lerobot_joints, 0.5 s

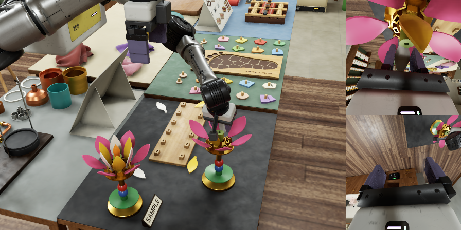R joints 111 64 -86 101 104 -110 40, 469 -388 650, 0 0 -100, 0 100 0, 94. L joints 60 -9 -80 49 42 -100 139, 561 -44 231, 6 41 -91, -99 15 0, 36. Torso joints 554. Base. Camera 761 -1086 975, -28 78 -55, 95 31 -5
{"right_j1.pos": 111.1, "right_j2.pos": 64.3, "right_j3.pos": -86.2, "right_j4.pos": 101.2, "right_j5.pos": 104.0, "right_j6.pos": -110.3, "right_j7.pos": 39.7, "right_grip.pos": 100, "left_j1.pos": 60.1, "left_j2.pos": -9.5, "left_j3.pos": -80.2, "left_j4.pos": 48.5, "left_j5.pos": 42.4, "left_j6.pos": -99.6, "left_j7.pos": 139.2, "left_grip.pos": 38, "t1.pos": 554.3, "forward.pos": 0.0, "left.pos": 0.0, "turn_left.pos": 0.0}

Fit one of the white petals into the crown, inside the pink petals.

{"right_j1.pos": 111.1, "right_j2.pos": 64.3, "right_j3.pos": -86.2, "right_j4.pos": 101.2, "right_j5.pos": 104.0, "right_j6.pos": -110.3, "right_j7.pos": 39.7, "right_grip.pos": 100, "left_j1.pos": 59.3, "left_j2.pos": -10.3, "left_j3.pos": -80.4, "left_j4.pos": 46.2, "left_j5.pos": 41.7, "left_j6.pos": -97.9, "left_j7.pos": 138.6, "left_grip.pos": 32, "t1.pos": 554.3, "forward.pos": 0.0, "left.pos": 0.1, "turn_left.pos": 0.0}
